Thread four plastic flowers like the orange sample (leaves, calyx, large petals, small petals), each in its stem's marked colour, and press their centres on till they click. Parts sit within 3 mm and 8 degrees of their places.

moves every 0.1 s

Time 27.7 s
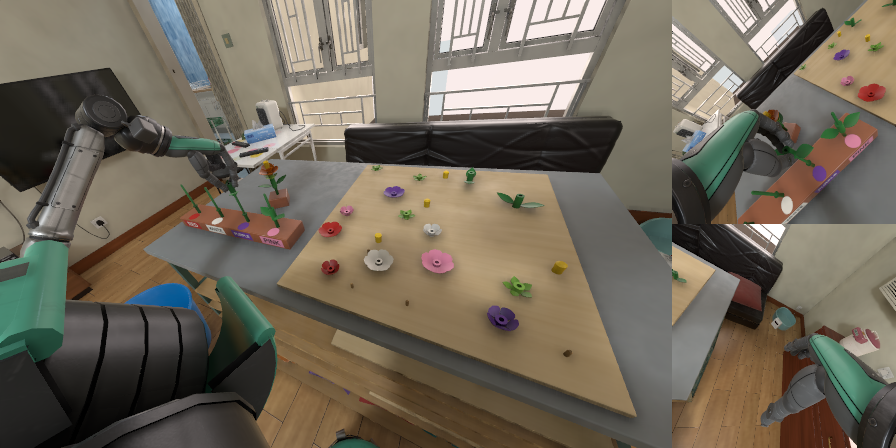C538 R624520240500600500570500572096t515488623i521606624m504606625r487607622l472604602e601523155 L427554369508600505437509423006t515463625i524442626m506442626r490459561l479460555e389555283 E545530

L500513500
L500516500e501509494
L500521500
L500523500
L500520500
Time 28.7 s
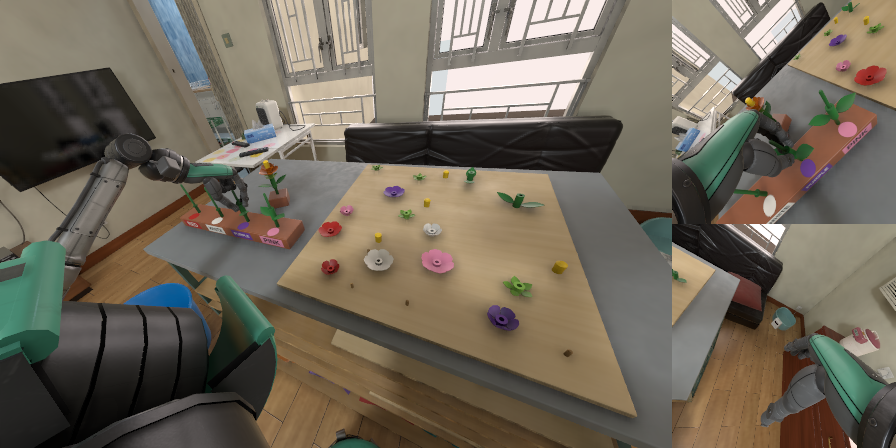C538 R624520240500600500570500572096t515488623i521606624m504606625r487607622l472604602e601523155 L427568369508600505437509423006t515463625i524441626m506442626r490459561l479460555e389559277 E545530

hold
hold
Lt500497499i500502499m500501499
Lt500499500i500501500m500501500
Lt500501500i500499500m500499500
Lt500502500i500498500m500498500
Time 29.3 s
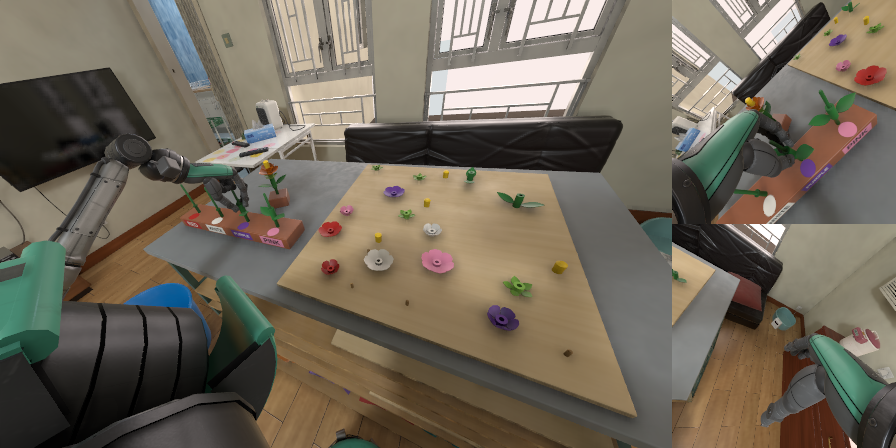C538 R624520240500600500570500572096t515488623i521606624m504606625r487607622l472604602e601523155 L427568369508600505437509423009t515465625i524441626m506441626r490459561l479460555e389559277 E545530

Lt500502500i500497500m500497500
Lt500503500i500497500m500497500
Lt500507500i499495500m500494500r500500502l500500502
Lt500505500m500496500l500501502
Ll500501503
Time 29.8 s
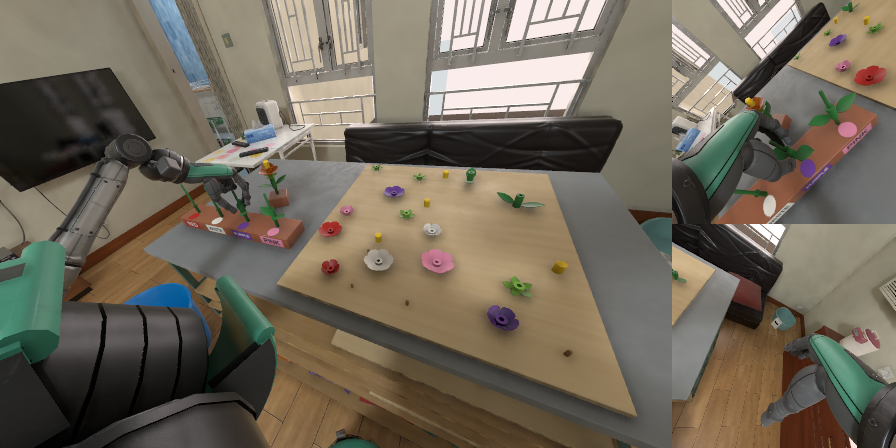C538 R624520240500600500570500572096t515488623i521606624m504606625r487607622l472604602e601523155 L427568369508600505437509423021t515471625i524435626m506435626r490459563l478461557e389559277 E545530

Lt500501499i500500499r500500502
Ll500500502
Lr500500502
L500494500r500500502
L500485500
L500475500r500501501e501496511
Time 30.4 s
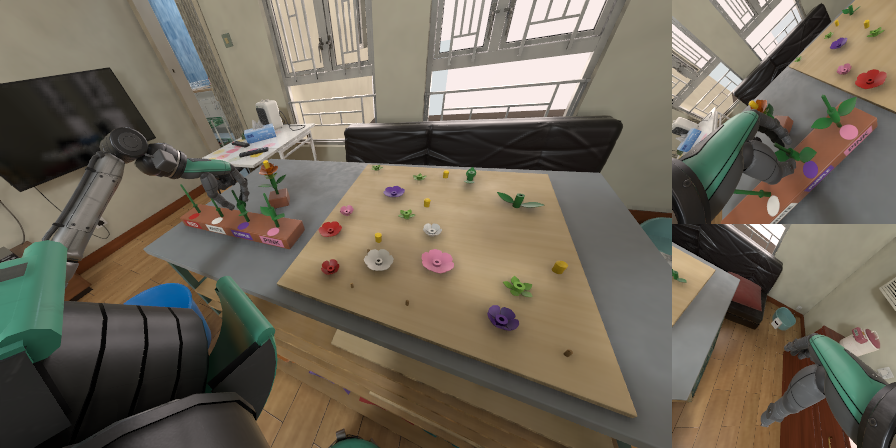C538 R624520240500600500570500572096t515488623i521606624m504606625r487607622l472604602e601523155 L427564369508600505437509423021t515472624i524435625m506435626r490459566l478461559e388558278 E545530

L500466499
L504465501
L511473503
L521486506500501500500t500502500i500497500m500498499
L534496510500502500500
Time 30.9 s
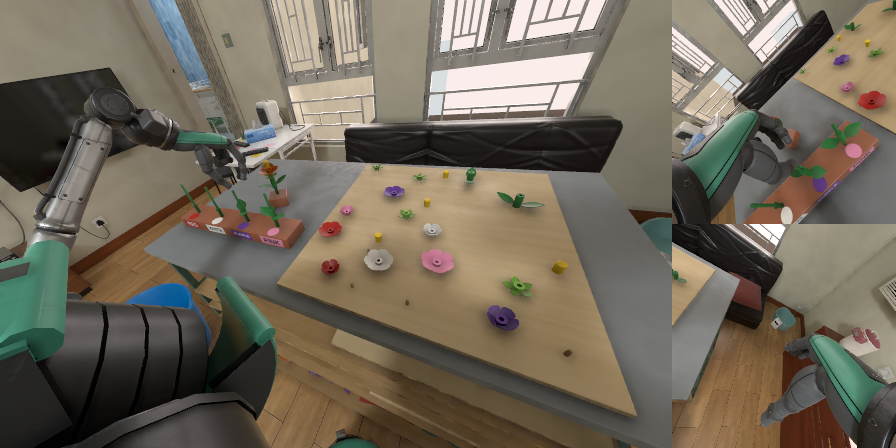C538 R624520240500600500570500572096t515488623i521606624m504606625r487607622l472604602e601523155 L433552371508600505437509423023t515472624i524434625m506434625r490460566l478461559e389553286 E545530

L545503513m500498500e505490520
L552506514500502501500e507491523
L555507514500503501500
L555508514
L555508514500502500500
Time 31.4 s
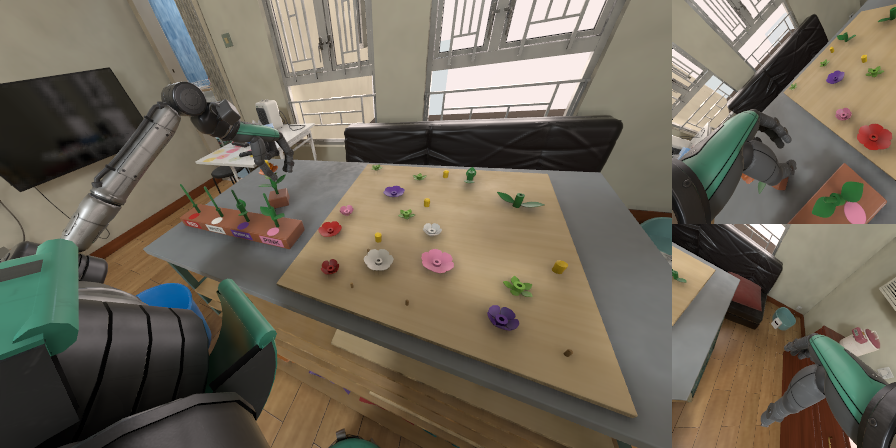C538 R624520240500600500570500572096t515488623i521606624m504606625r487607622l472604602e601523155 L460555378506600504434507425026t515473624i524432625m506433625r490460566l478461559e393546298 E545530

L555508513500502500500
L556508512500503500500
L556509512
L556508511501502500500
L556508510501502500500
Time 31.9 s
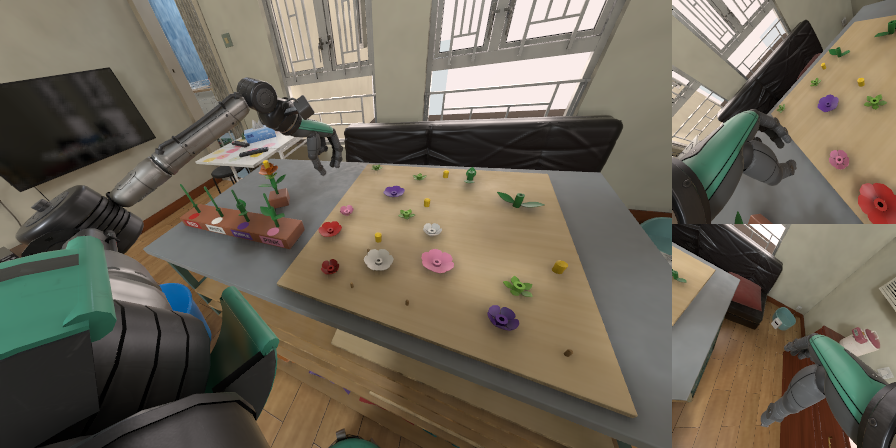C538 R624520240500600500570500572096t515488623i521606624m504606625r487607622l472604602e601523155 L490560384506600503430506428026t515473624i524432625m506433625r490460566l478461559e404536314 E545530

L557508509501503500500
L557508508500502500500
L556508507500502500500e538484526
L556508506500502500500e540483524
L557507504501502500500e543484520
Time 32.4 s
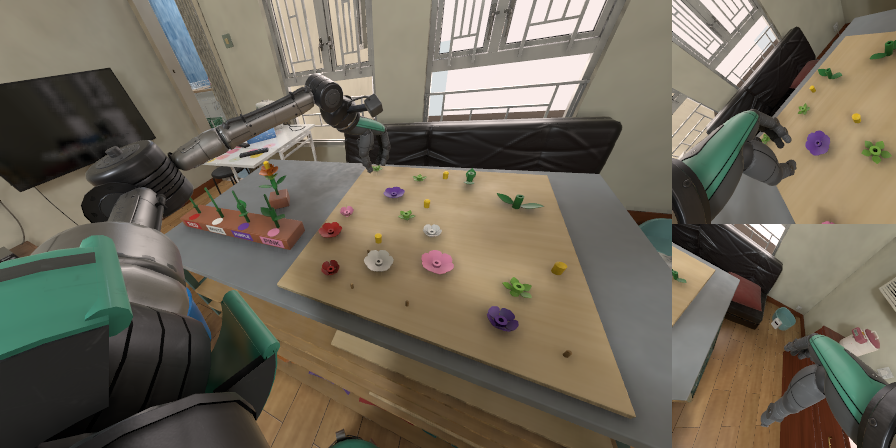C538 R624520241500600500570500572096t515488623i521606624m504606625r487607622l472604602e601523155 L519565387505600502427505431026t515473624i524432625m506433625r490460566l478461559e423528328 E545530

L557508504501502500500
L557507503501502500500
L557508502500502500500
L557507501500502500500
L557508501500503500500e555495505
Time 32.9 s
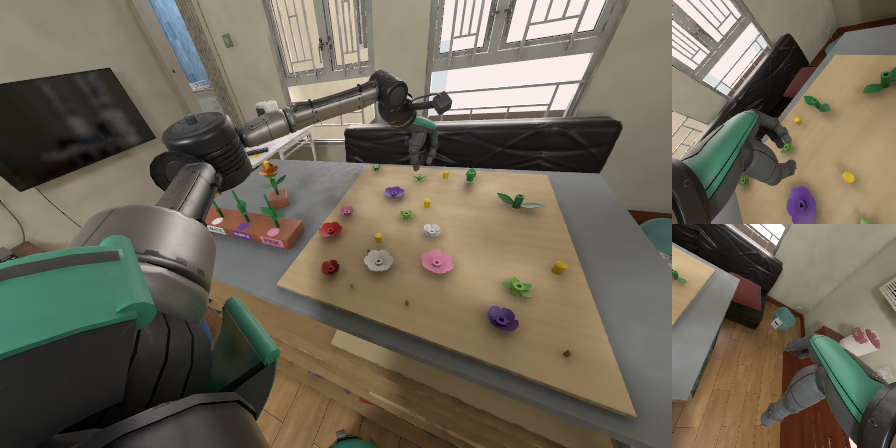C538 R624520241500600500570500572096t515488623i521606624m504606625r487607622l472604602e601523155 L549569388504600502425504434026t515473624i524432625m506433625r490460566l478461559e449524335 E545530

L557508501
L557507500501502500500
L553507499501502500500
L547506500501502500500
L535507501
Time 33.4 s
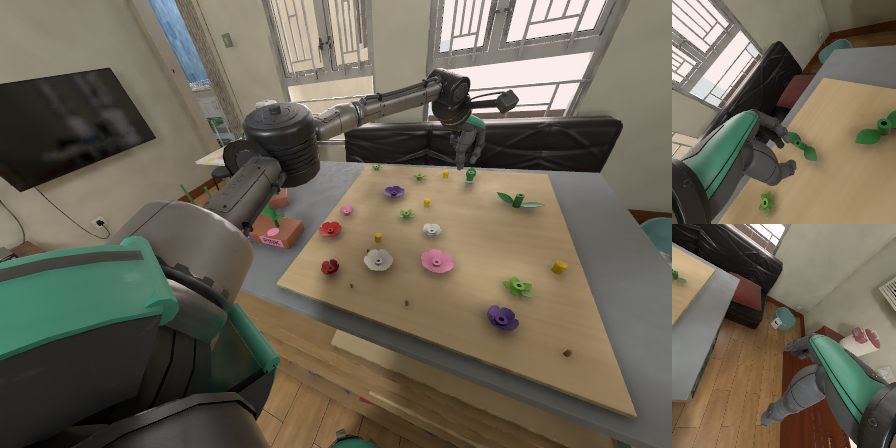C538 R624520240500600500570500572096t515488623i521606624m504606625r487607622l472604602e601523155 L575573387503600502422503438026t515473624i524432625m506433625r490460566l478461559e478525332 E545530

L522508500
L510507501
L503503501500500500500
hold
hold
hold
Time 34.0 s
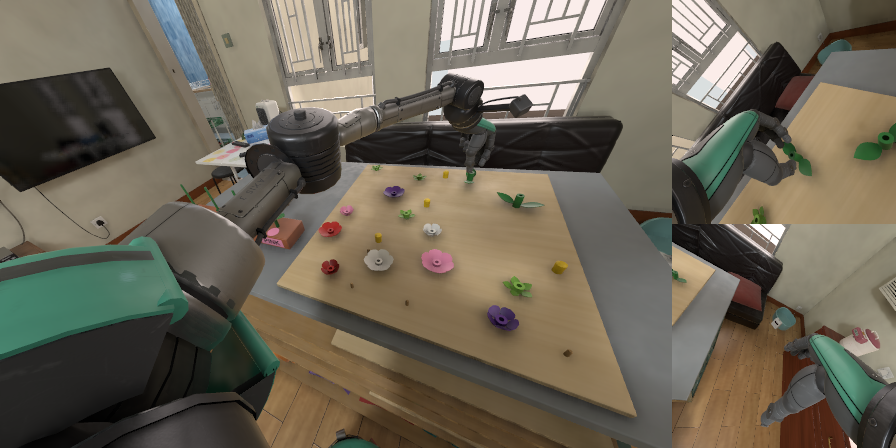C538 R624520240500600500570500572096t515488623i521606624m504606625r487607622l472604602e601523155 L580575387503600502422503438026t515473624i524432625m506433625r490460566l478461559e486528330 E545530

L498505502
L497509504
L498512503
L500511501
L500509500
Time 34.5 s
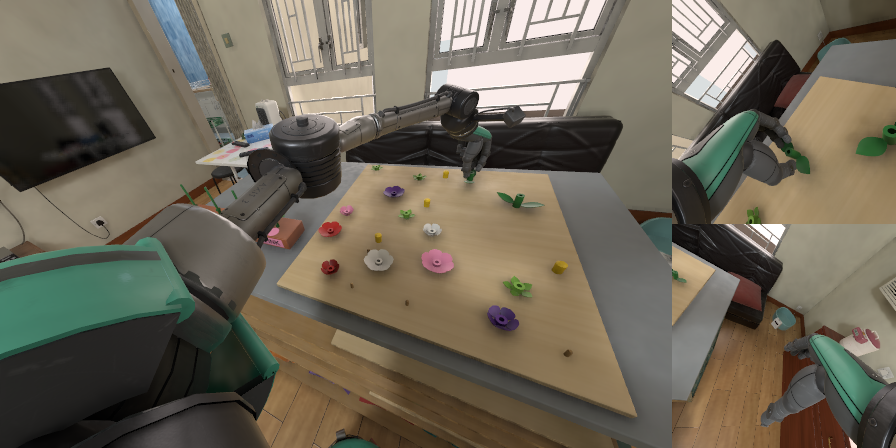C538 R624520240500600500570500572096t515488623i521606624m504606625r487607622l472604602e601523155 L579580389503600502422503438026t515473624i524432625m506433625r490460566l478461559e485530330 E545530

L500506500
hold
L500501499
Lt500498500i500501500m500503500
Lt500495500i500504500m500505500
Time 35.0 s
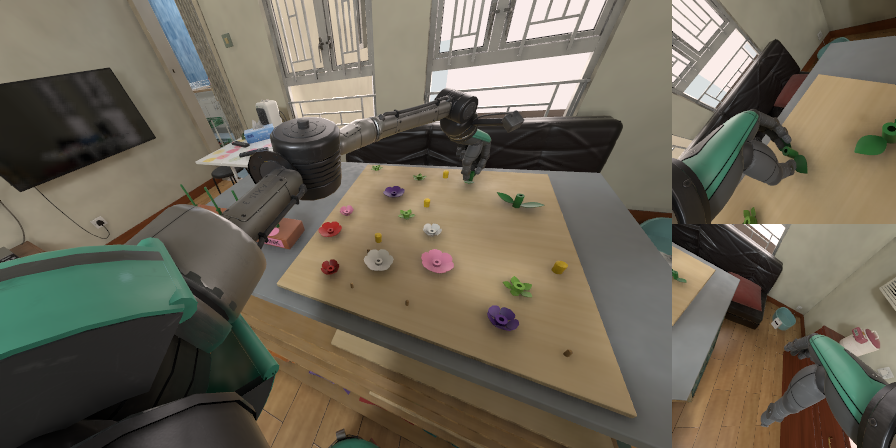C538 R624520240500600500570500572096t515488623i521606624m504606625r487607622l472604602e601523155 L579582388503600502422503438024t515473624i524433625m506434625r490460566l478461559e485531330 E545530

Lm500505500
Lt500496500i500504500m500505500
Lt500497500i500504500m500505500
Lt500497500i500504500m500505499
Lt500496500i500504500m500506499
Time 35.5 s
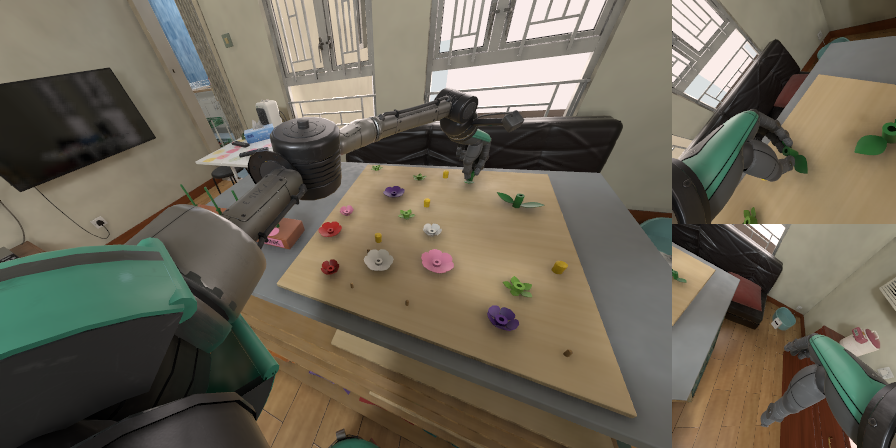C538 R624520240500600500570500572096t515488623i521606624m504606625r487607622l472604602e601523155 L579581388503600502422503438010t515467624i524440625m506442625r490460566l478461559e485531330 E545530

Lt500496500i500504500m500505500
Lt500501500i500504500m500499500
Li500504500m500499500
L500500500500501500500t500496499i499500500m500503499
Lt501493498r500499498l501500498
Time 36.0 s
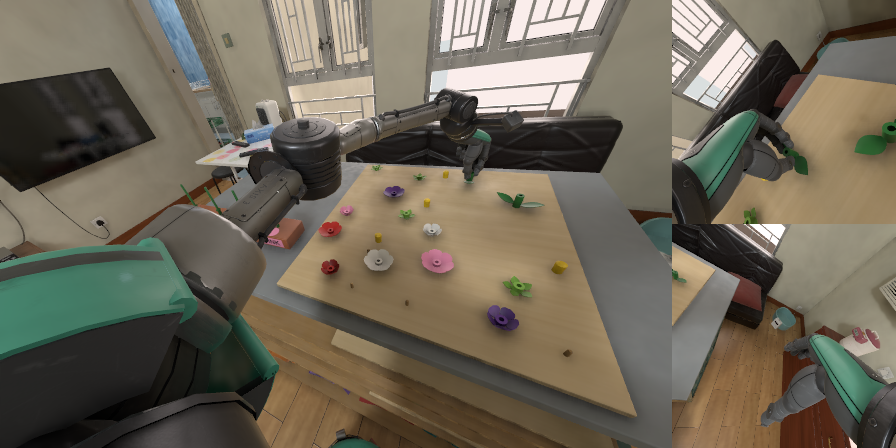C538 R624520240500600500570500572096t515488623i521606624m504606625r487607622l472604602e601523155 L579581389503600502421503438008t515466624i524442626m506444625r490460566l478461559e485531330 E545530

Lr500500497
L499496500t501495499i500501499r500500497l501500497
L499492500t500496499i500503499r500500497l500499498
L500487500
L500485500
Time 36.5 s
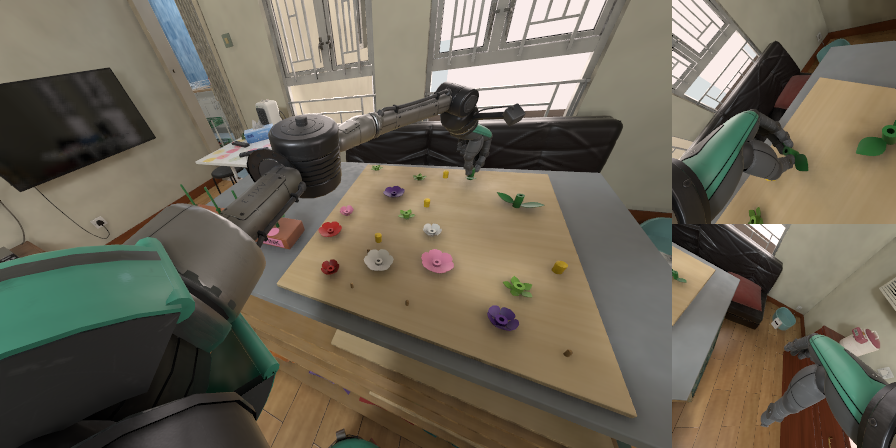C538 R624520240500600500570500572096t515488623i521606624m504606625r487607622l472604602e601523155 L579578388503600502421503438007t515465624i524442625m507444626r490460562l479460556e485530330 E545530

L500489500
hold
hold
L500499500
L498498500
L491495499e488492504
